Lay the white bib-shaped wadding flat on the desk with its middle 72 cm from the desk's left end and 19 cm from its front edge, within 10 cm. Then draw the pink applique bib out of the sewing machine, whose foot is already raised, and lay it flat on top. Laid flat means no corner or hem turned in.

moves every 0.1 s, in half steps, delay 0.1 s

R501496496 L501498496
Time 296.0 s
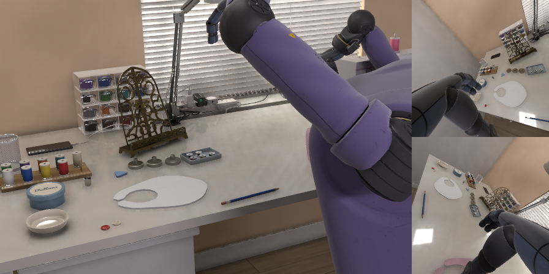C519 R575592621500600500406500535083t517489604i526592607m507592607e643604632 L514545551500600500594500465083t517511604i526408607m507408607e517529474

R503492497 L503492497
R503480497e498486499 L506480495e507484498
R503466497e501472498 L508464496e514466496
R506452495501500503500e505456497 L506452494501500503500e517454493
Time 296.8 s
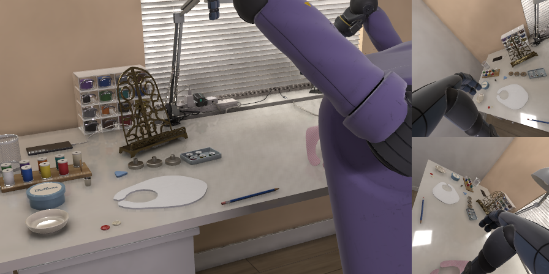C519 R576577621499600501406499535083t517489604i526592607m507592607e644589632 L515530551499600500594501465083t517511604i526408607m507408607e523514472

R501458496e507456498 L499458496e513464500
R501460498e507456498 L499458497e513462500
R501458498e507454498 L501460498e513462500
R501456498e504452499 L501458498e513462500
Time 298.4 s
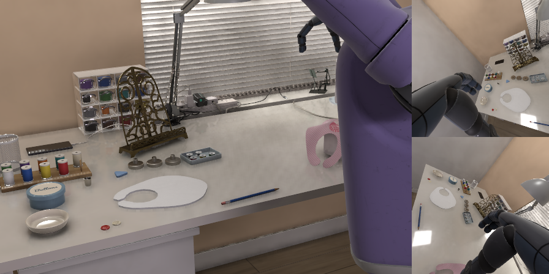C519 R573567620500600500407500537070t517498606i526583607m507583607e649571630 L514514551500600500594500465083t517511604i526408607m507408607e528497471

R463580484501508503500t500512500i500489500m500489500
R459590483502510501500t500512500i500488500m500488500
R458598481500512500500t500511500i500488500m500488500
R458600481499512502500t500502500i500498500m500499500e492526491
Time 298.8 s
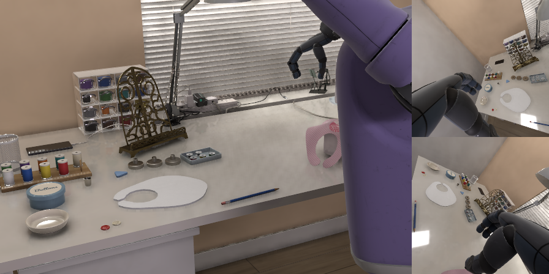C519 R564586617500600500410500544043t517511606i526569607m507569607e650575628 L514514551500600500594500465083t517511604i526408607m507408607e528497471

R456596480501510503500t501513498i500492498m500496499e478534491
R450590480501512503500t500502500i500496500m500496500e461542490
R441584480501516503500t500503500i500495500m500495500e440558483
R432578477502518501500t500506499i500494499m500497500e425576470
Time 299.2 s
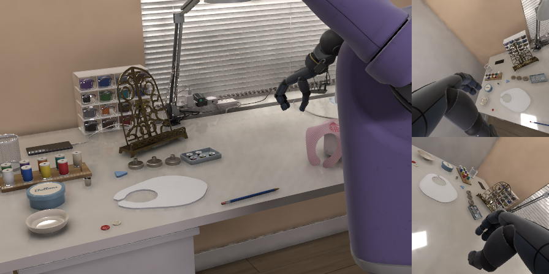C519 R553607613499600501415499553032t517517605i526564606m507564606e642585625 L514514552500600500594500465083t517511604i526408607m507408607e528497471

R420566473500520500500t501519495i500487496m500493498
R412552468501520503500t500499500i500501500m500501500
R408542467501522503500i500503501m500503501
R404536466501524503500
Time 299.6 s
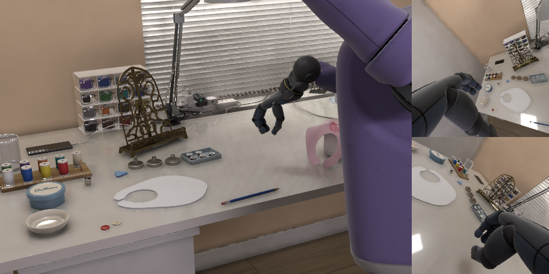C519 R534620608499600502424498565024t517522605i526562606m507562606e621600615 L514514551500600500594500465083t517511604i526408607m507408607e528497471

R402532465502524501500
R402530465502524501500
R401528467501524503500
R403528468501524503500
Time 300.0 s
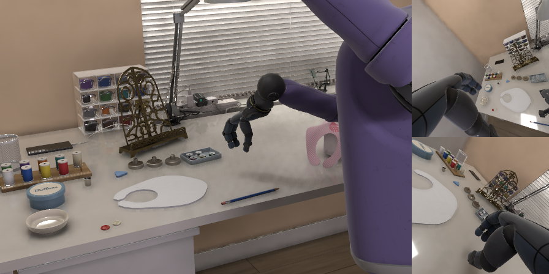C519 R512627601499600502438498578031t517517605i526563607m507563607e599605602 L514514551500600500594500465083t517511604i526408607m507408607e528497471

R405530468501524503500
R409532469501524503500e408478440
R417530472501522503500e414466448
R426524475499520502500e424462449
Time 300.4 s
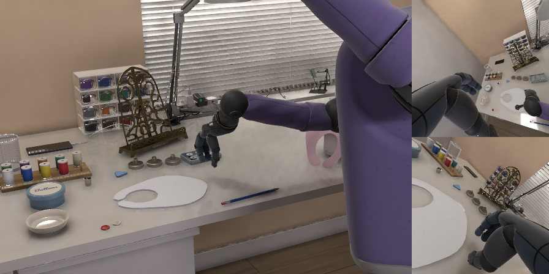C519 R492634595499600504452496588031t517517605i526563607m507563607e579601589 L514514551500600500594500465083t517511604i526408607m507408607e528497471

R447514481499514502500
R469508486499508502500 L503498497
R487502494499504502500
R499500497
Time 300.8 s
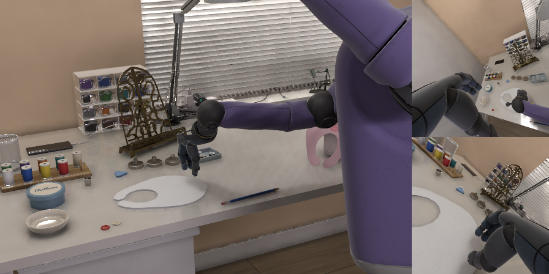C519 R484637592499600503459496591031t517517605i526563607m507563607e571596582 L514514551500600500594500465083t517511604i526408607m507408607e528497471

hold
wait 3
R503494499
hold
hold
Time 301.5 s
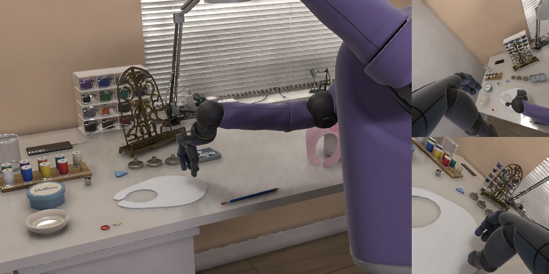C519 R484637592498600503459496591031t517517605i526563607m507563607e571597582 L514514551500600500594500465083t517511604i526408607m507408607e528497471

hold
Re494490505
R503496499e492480518
Re489474528
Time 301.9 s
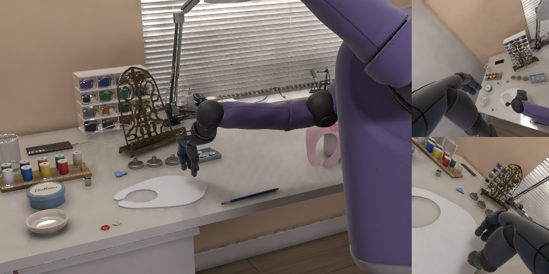C519 R484637592498600503459496591031t517517605i526563607m507563607e571595584 L514514551500600500594500465083t517511604i526408607m507408607e528497471

Re489472530
Re487468527
Re486466525
Re486466523
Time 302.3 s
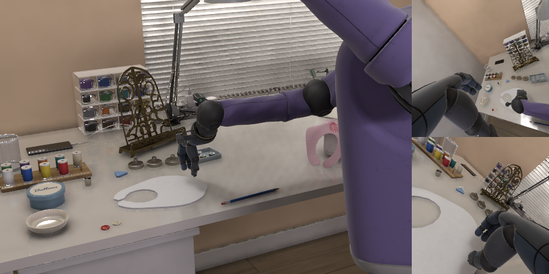C519 R484637592498600504459496591031t517517605i526563607m507563607e569589591 L514514551500600500594500465083t517511604i526408607m507408607e528497471

Re485464521
Re484462516
Re484462512
Re484462512
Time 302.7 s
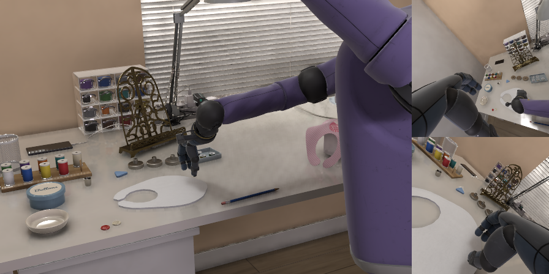C519 R484637592498600504459496591031t517517605i526563607m507563607e566581595 L514514551500600500594500465083t517511604i526408607m507408607e528497471

Re483462507
Re484462505
Re483462501
Re484462499
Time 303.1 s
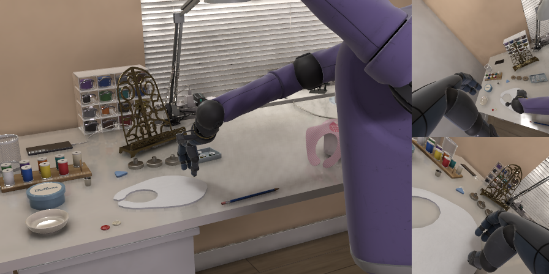C519 R484637592498600504459496591031t517517605i526563607m507563607e563573597 L514514551500600500594500465083t517511604i526408607m507408607e528497471

Re482462497
Re482462492
Re482462490
Re481462486
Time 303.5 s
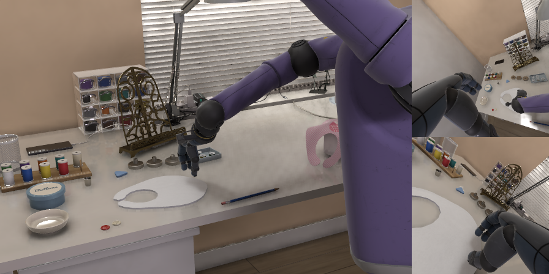C519 R484637592498600503459496591031t517517605i526563607m507563607e560564597 L514514551500600500594500465083t517511604i526408607m507408607e528497471

Re482464484
Re483466482
Re482468478
Re481466473
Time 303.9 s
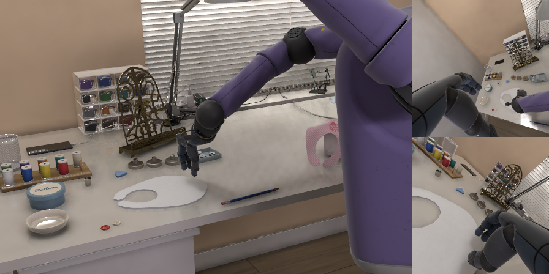C519 R484637592498600503459496591031t517517605i526563607m507563607e557556594 L514514551500600500594500465083t517511604i526408607m507408607e528497471

hold
R503496499
hold
hold
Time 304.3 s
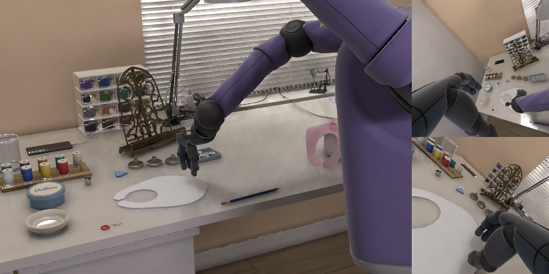C519 R484636592498600503459496591031t517517605i526563607m507563607e555552592 L514514551500600500594500465083t517511604i526408607m507408607e528497471

hold
R503508497
R503522497
R503534497e499542489
R500538500503500499500e504552487
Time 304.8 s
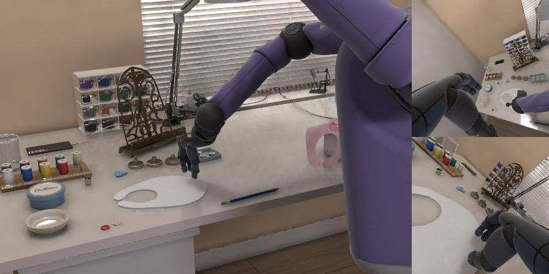C519 R484640592498600503459496591031t517517605i526563607m507563607e556557591 L514514551500600500594500465083t517511604i526408607m507408607e528497471

R502536501e504552487
R504528499e506542494
R518514503e512526514
R532504512500498500500e522514536
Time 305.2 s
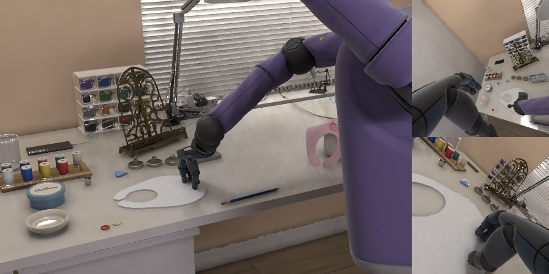C519 R484647592499600504459496591031t517517605i526563607m507563607e557564592 L514514551500600500594500465083t517511604i526408607m507408607e528497471

R553504525500494500500e535504561
R573504535500492500500
R586502540500492500500t499500501
R591502543501492498500t498500501
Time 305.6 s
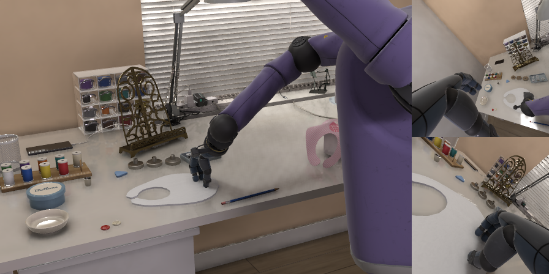C519 R496647598498600504455496589031t518517605i526563607m507563607e566562607 L514514551500600500594500465083t517511604i526408607m507408607e528497471

R593504544501492498500
R594504546501492498500e562482563
R596506547501490498500t498499500e573492563
R596506549500490500500e584504560
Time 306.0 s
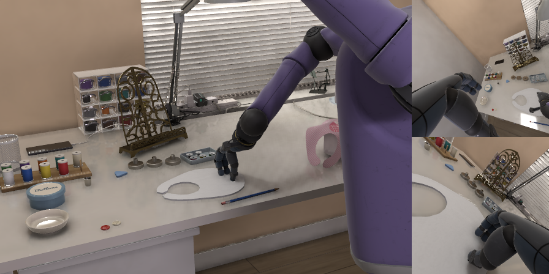C519 R514647607498600504449496586030t517518606i526563607m507563607e580559622 L514514551500600500594500465083t517511604i526408607m507408607e528497471

R594504546500492500500e590504555
R593504544501492498500t498498500e593508546
R588504540501490498500
R580506538501492498500
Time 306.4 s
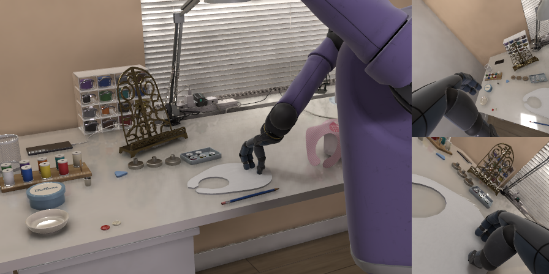C519 R533647617498600503444496583031t516517606i526563607m507563607e601559632 L514514551500600500594500465083t517511604i526408607m507408607e528497471

R564504529500494500500
R547504519500496500500
R526504510
R512504502t499498500
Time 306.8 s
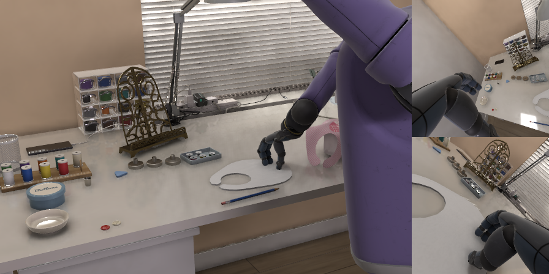C519 R544647623498600503440496580031t516517606i526563607m507563607e611558635 L514514551500600500594500465083t517511604i526408607m507408607e528497471

R508504500503500499500
R509504499t500499499
hold
R507502498
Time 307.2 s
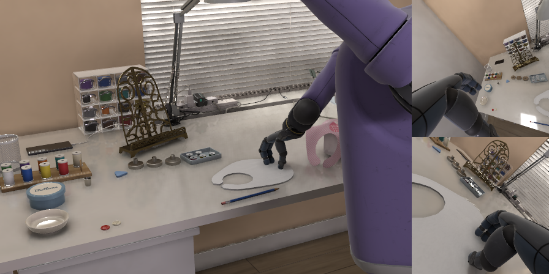C519 R544647623498600504440495580031t516517605i526563607m507563607e611558635 L514514551500600500594500465083t517511604i526408607m507408607e528497471

R503494497499498496500t500499500
R499482496499494491500
R491462495498488487500
R485448493497484482500t501501501
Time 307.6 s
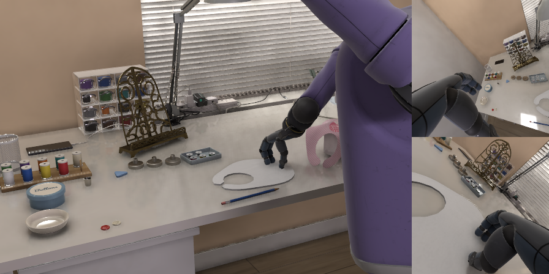C519 R544645623502600503438499578032t516516605i526563607m507563607e611556635 L514514552500600500593500465083t517511604i526408607m507408607e528497471

R488446492497480476500
R496454492496478472500
R504466493496478472500
R513478493496476474500
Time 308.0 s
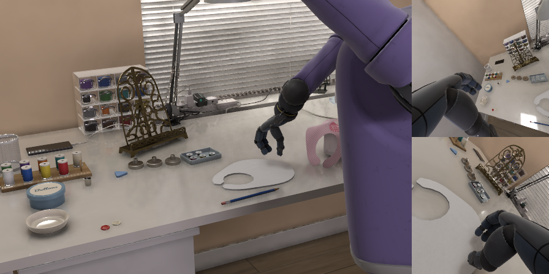C519 R542635621520598502428513568031t517517606i526563607m507563607e609549636 L514514551500600500594500465083t517511604i526408607m507408607e528497471

R517484493496476472500
R516482495496478472500
R515482492496478472500e490500497
R517484493496476472500
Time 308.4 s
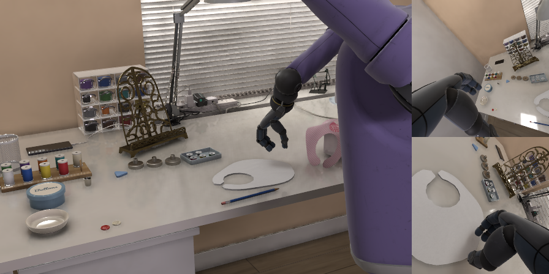C519 R546631621539592504422531554031t517517606i526563607m507563607e608547635 L514514551500600500594500465083t517511604i526408607m507408607e528497471

R518486495496476472500
R516484497498476472500
R516484495496478472500
R519484493496478472500
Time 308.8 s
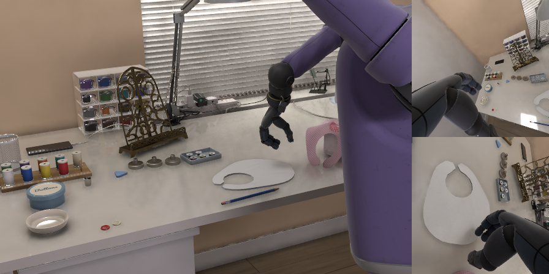C519 R550629620556582511422548539031t517517606i526563607m507563607e605546635 L514514551500600500594500465083t517511604i526408607m507408607e528497471

R519484493496478472500
R517484493496476472500
R517484493496476472500
R517484493498478472500
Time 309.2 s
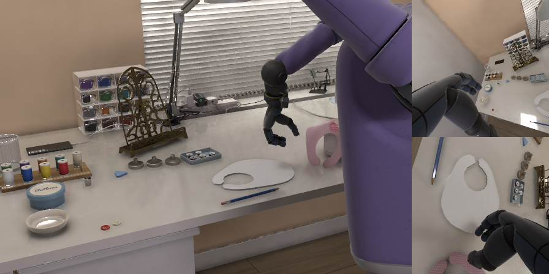C519 R554626619570569519428566524031t517517606i526563607m507563607e601544633 L514514551500600500594500465083t517511604i526408607m507408607e528497471

R517484493498478474500
R517486493496476474500e470492489
R517486493496476472500
R518484491496478472500
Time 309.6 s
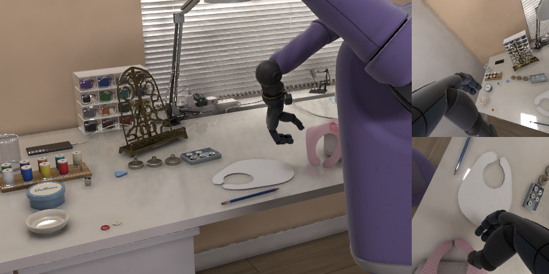C519 R558623618578555530440580511031t517517606i526563607m507563607e596543631 L514514551500600500594500465083t517511604i526408607m507408607e528497471

R519484491496478472500
R521486494496478472500
R519486493496476472500
R519486493496478472500
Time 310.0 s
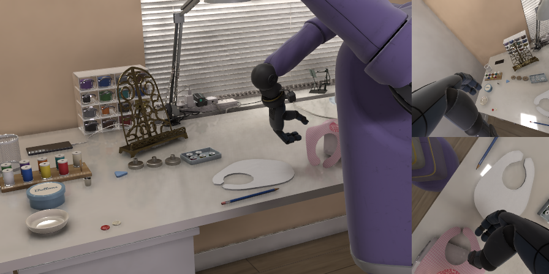C519 R562620617582539543458591499031t517517606i526563607m507563607e591543629 L514514551500600500594500465083t517511604i526408607m507408607e528497471

R523494499498480474500
R528506505499480477500
R537522516498482479500
R539534523497484482500
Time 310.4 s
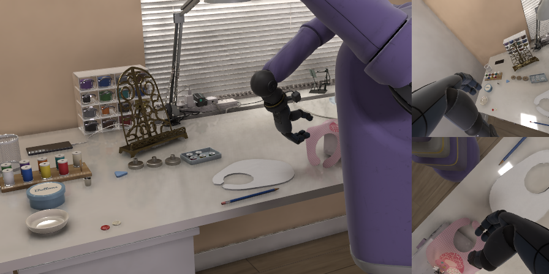C519 R567620618580524555476597492031t517517606i526563607m507563607e589545628 L514514551500600500594500465083t517511604i526408607m507408607e528497471

R533532523498488487500
R522522515499492491500e506526502
R513508506e508520502
hold
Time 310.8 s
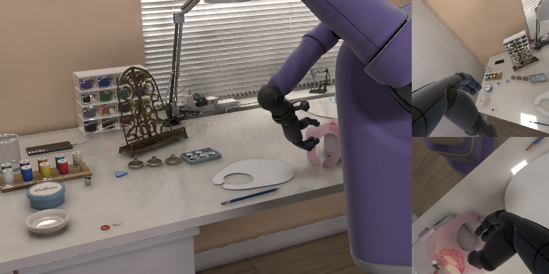C519 R573626623578518560486598489031t517517606i526563607m507563607e591549629 L514514551500600500594500465083t517511604i526408607m507408607e528497471

hold
R501498496
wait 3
R499496496
hold
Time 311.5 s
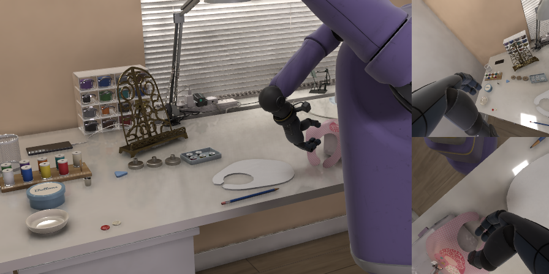C519 R573626623578518561486598489031t517517606i526563607m507563607e591550629 L514514551500600500594500465083t517511604i526408607m507408607e528497471

hold
hold
R511500505
R521502515501500498500
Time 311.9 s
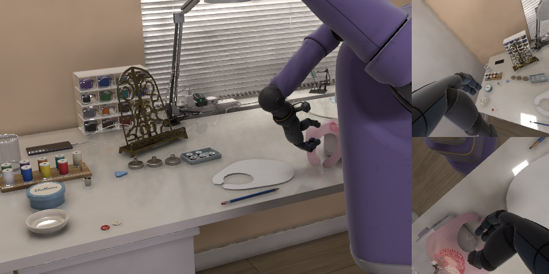C519 R574626623578518561486598489031t517517606i526563607m507563607e592550630 L514514551500600500594500465083t517511604i526408607m507408607e528497471

R531504527
R539506535e539510516
R540506533e547512519
R536506526e538510514
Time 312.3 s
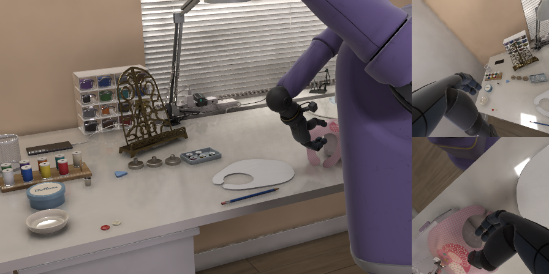C519 R581628630578517560487599489031t517517606i526563607m507563607e600551633 L514514551500600500594500465083t517511604i526408607m507408607e528497471

R529504520e529506509
R526502517
R518498510
R510494503
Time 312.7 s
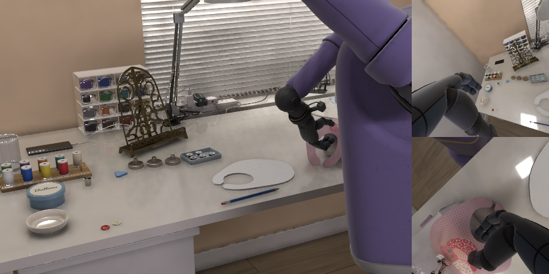C519 R586629634578517561487599489031t517517606i526563607m507563607e606552635 L514514551500600500594500465083t517511604i526408607m507408607e528497471

R504492499
hold
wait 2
Rt500505500i500495500m500495500
hold
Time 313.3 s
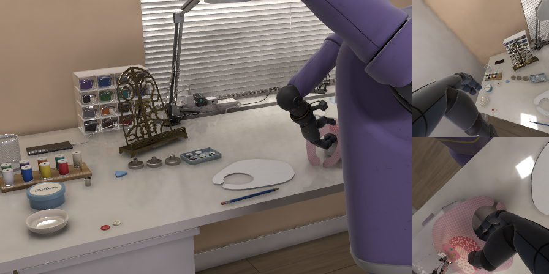C519 R587629634578517561487599489031t517517606i526563607m507563607e607551635 L514514551500600500594500465083t517511604i526408607m507408607e528497471

Rt500505500i500495500m500495500
Rt500505500i500495500m500495500
Rt500504500i500495500m500495500
Rt500504500i500495500m500495500
